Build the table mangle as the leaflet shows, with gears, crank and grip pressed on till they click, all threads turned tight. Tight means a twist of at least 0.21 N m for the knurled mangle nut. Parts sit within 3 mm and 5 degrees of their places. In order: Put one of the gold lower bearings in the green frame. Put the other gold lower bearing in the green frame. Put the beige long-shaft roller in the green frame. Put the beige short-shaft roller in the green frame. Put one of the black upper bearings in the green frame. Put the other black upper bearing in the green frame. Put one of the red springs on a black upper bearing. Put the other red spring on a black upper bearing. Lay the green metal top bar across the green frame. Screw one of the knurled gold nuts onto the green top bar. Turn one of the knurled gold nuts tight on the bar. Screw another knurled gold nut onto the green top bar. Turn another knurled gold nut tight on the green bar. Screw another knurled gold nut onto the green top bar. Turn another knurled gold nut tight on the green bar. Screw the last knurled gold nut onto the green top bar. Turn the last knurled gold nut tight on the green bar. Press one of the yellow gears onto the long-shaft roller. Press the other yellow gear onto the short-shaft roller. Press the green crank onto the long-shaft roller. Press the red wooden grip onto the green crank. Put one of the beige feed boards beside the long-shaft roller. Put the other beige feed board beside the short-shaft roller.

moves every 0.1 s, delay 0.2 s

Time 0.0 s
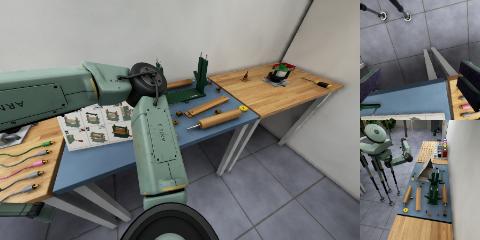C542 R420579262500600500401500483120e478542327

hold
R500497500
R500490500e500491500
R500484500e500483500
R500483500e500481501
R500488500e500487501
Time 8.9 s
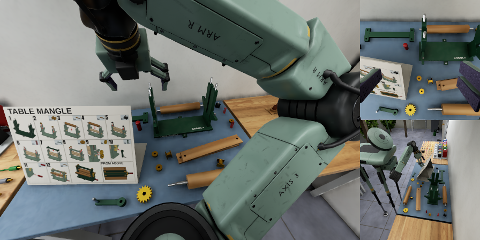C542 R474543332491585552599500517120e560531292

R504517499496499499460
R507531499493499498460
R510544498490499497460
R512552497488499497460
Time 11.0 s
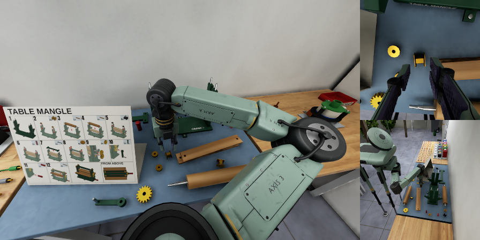C542 R489611328500600500596500527034e572561295

R499526501500496500500
R499515500
R500506500
R500502500500500500466
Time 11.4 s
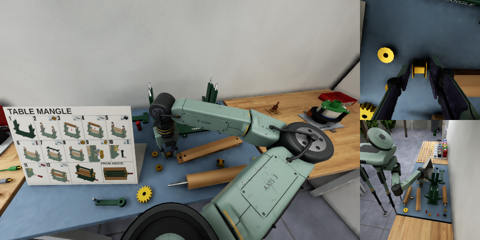C542 R489622329500600500594500534034e573566296

R500500500500501500500
R500500500500502500500
hold
hold
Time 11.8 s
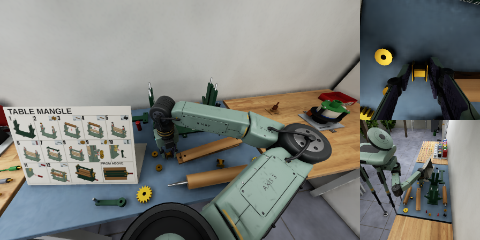C542 R489623329500600500594500534028e573566296

hold
hold
R500497500
R500492500
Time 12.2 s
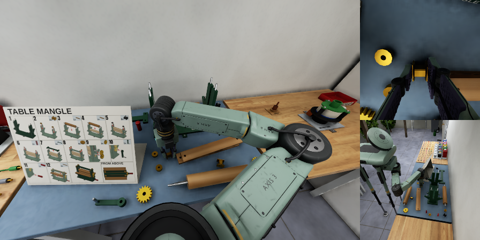C542 R489623329500600500594500533025e573566296

R500485500
R500479501
R503473504502500500500
R506469508505500500500
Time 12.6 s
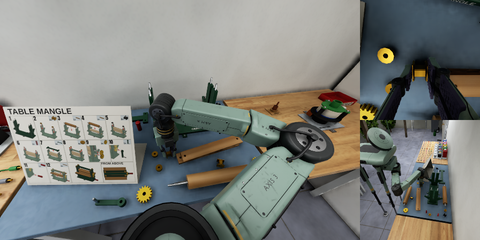C542 R489618329500600500594500533025e572563296

R511465517508500499500
R516463524511500499500e504489488
R519462528513500499500
R521460531514500499500
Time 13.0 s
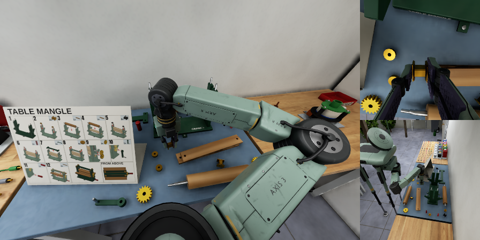C542 R492604334501600509594496533025e574557291

R521460531513500499500
R521460531512501499500
R522459532509502499500
R522460532507502500500
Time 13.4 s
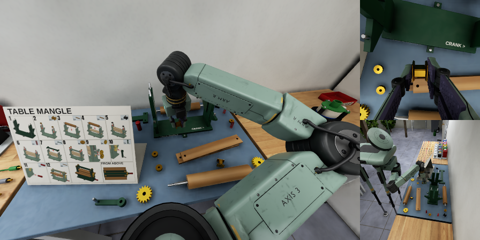C542 R502586347502596528594489531025e575553286

R523461530504503500500
R524461528501504500500
R526460528499504501500
R527462527496503502500
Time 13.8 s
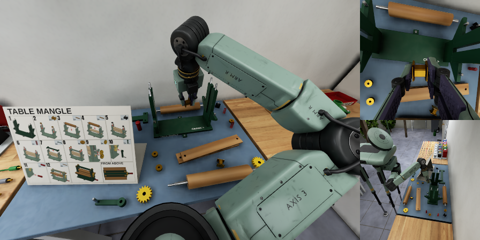C542 R512568361503593536596486526025e573547286

R530466526493503501500
R531472524491504501500
R534485522489504501500
R535499520487504501500
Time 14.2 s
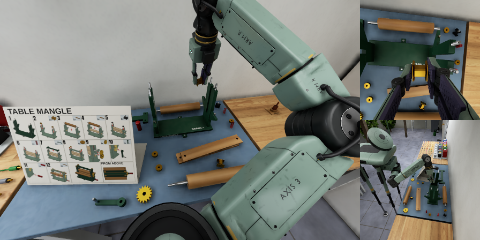C542 R525552373502596527597491523025e565539292

R528516516487504501500
R518526510488503500500
R508525505491502500500e494505510
R502518502494501500500e496501505
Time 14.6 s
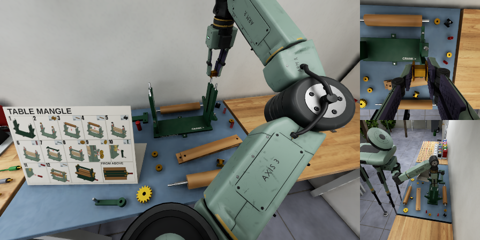C542 R538554380500600508598498518025e558539301

R500508500
hold
hold
hold
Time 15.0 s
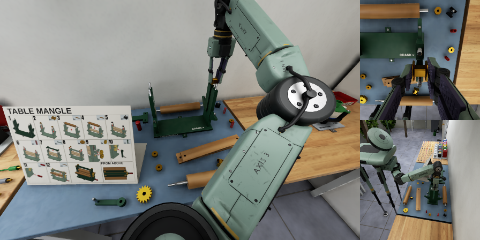C542 R539560381500600500599500517025e558539302

R500503501499501500500
R499506501
R499509501
R499512500
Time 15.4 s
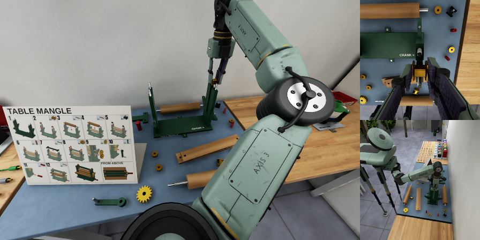C542 R539562381500600500599500516025e558540303

R500514500500500501500
R500516500501500501500
R501516500504500501500
R500513499507500501500
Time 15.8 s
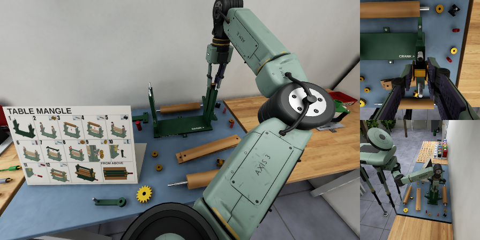C542 R539568382500600500599500516025e560543302

R500508498512500503500
R501504498516500503500
R501504498518500504500
R500505498519500504500
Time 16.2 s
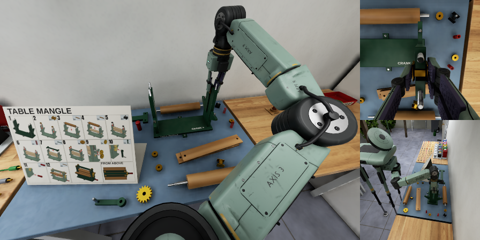C542 R539571381497598518599500516025e569548293

R500506499519501504500
R500507499519500504500
R500507499518500505500
R500508499518500505500
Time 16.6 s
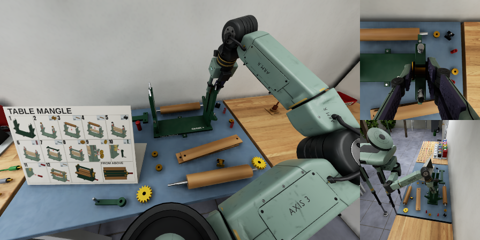C542 R539572380493589546599499516025e580557279

R500508500518500504500
R500509500517500503500
R500512500516500503500
R500519500514499503500
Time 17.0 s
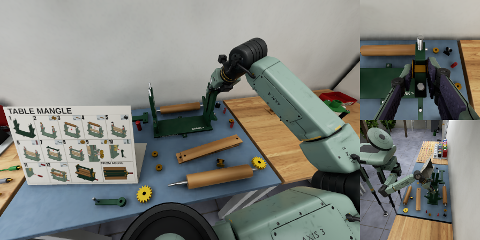C542 R540573379489572569599500516025e586570267

R500529500509499502500
R499540501
R499547501500500501500
R499546501
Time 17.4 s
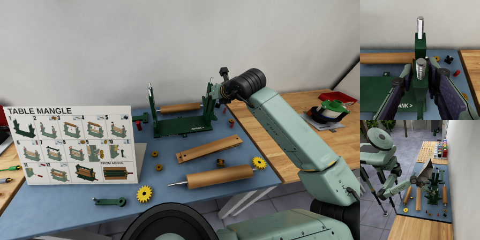C542 R540584379487561578599500516025e587585259

R499539501
R499533500
R499520500
R499511500
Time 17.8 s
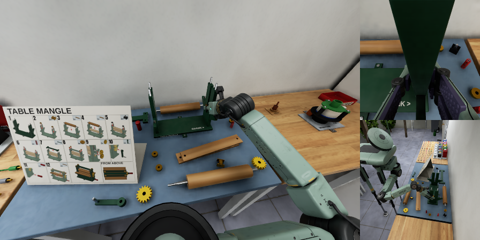C542 R540601379487560579599501516025e586596255

hold
hold
hold
R499501501500500500517
hold
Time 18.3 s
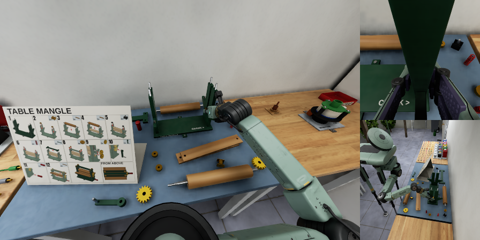C542 R540603379486561578599501516025e586597255

hold
hold
hold
hold
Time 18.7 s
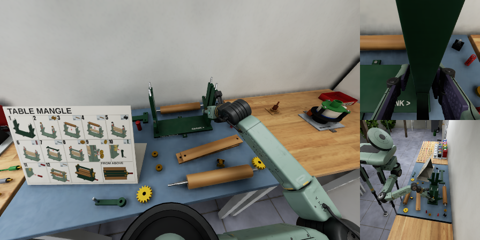C542 R539604379486561578599501516042e586597255

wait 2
R501498497
R502495493
R502490487
R503486482
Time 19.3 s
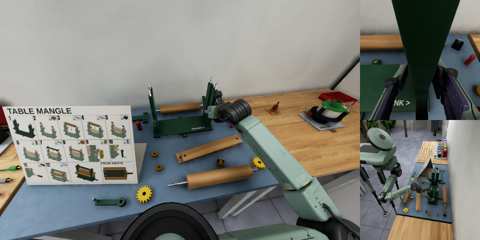C542 R540603378487561578599501516042e586597254

R504483479499499498500
R503482477497498496493
R502483478495496494500
R502484480493494491500
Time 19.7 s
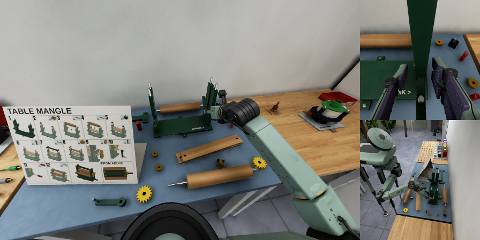C542 R541596370487562578599499517042e587592247

R501485482492492488500
R501487482490491487500
R501491481489490487500
R500494480490490488500
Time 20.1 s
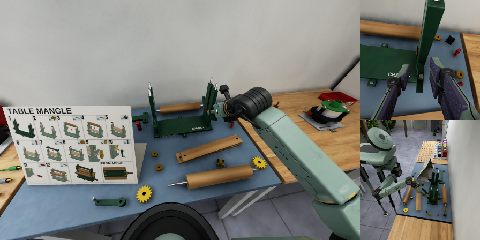C542 R542589361490571569595486528035e588579245

R500499479490490489500
R501502478489489489500
R501505477488488489500
R501506477489488489500
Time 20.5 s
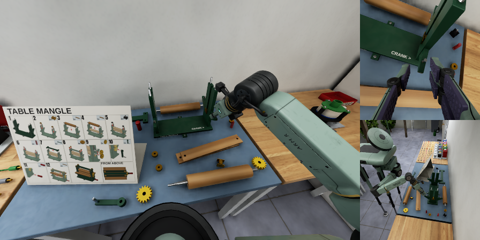C542 R542588351494583556586476545035e588569245

R501507477489488490500
R501508477488488491500
R501508478488488492500
R501509479488487492500
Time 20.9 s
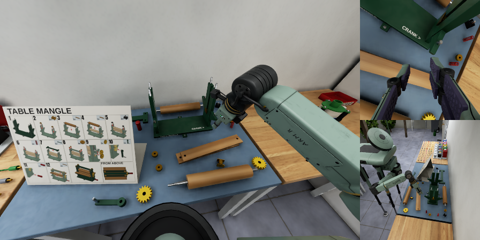C542 R542590341499592540572472564035e587564244

R501511479488487493500
R500512480487487493500
R500514482487487494500e498489504
R501516484488487495500e496483500
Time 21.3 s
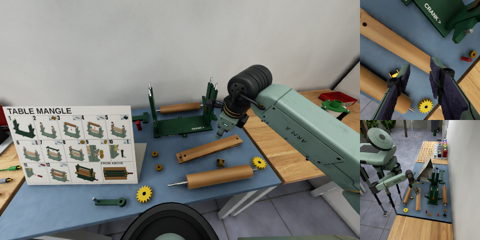C542 R542595331504597523554478581035e586561245

R501518484487487495500e496484503
R501518485487487496500
R500516487488488497500
R500514489490489498500e498492506
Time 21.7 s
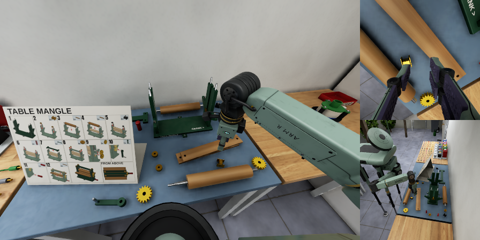C542 R543602324509599505535492593035e585556246

R500510492493493499500e496486502
R500506495495496499500e496486501
Re498492500
hold
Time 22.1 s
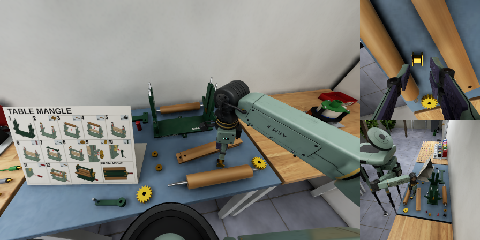C542 R543608320512599493522504598035e584552248

R500500500
hold
hold
R499502500500499498500
R498505500499498496500
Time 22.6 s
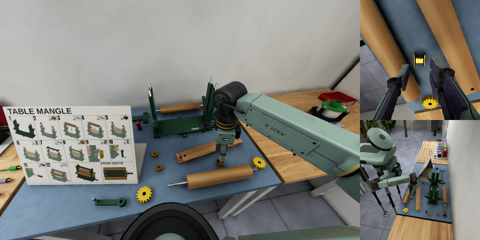C542 R543608319512599492521505598035e584551248

R498513499498498493500
R500521499499499492500
R503526498499500495500
R505527497
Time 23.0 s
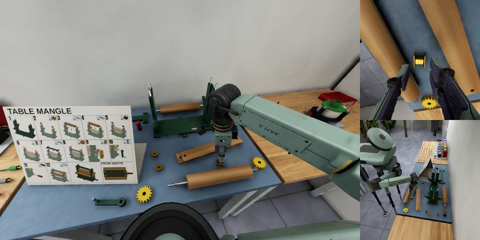C542 R542612319520598491519506598035e583549252

R504520498500500499500
R502510499
R501504500
R501502500500500500465
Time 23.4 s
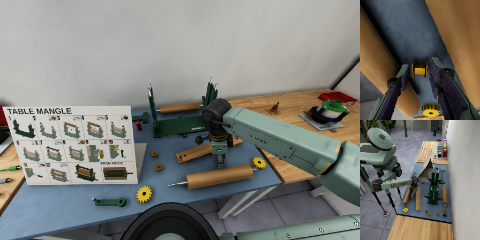C542 R544622318523597490519506598035e584552253

R500500500500501500500
R500499500501502500500
hold
R500500499
